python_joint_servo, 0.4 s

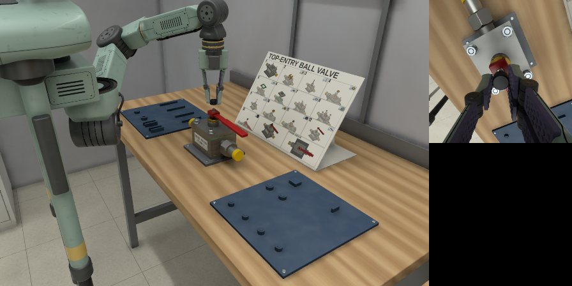R joints -67 109 61 117 59 105 -122, 586 16 183, 0 0 -100, 89 -46 0, 20. Torso joints 589. Base. Camera 73 -834 534, 46 76 -46, 85 -52 0
arm.servo_j([-1.167, 1.910, 1.057, 2.037, 1.021, 1.838, -2.132])
arm.gripper.move(0.020)
torso.move(0.589)
base.move(0.000, 0.000, 0.000)

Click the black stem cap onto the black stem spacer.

arm.servo_j([-1.172, 1.897, 1.073, 2.056, 1.037, 1.824, -2.134])
arm.gripper.move(0.000)
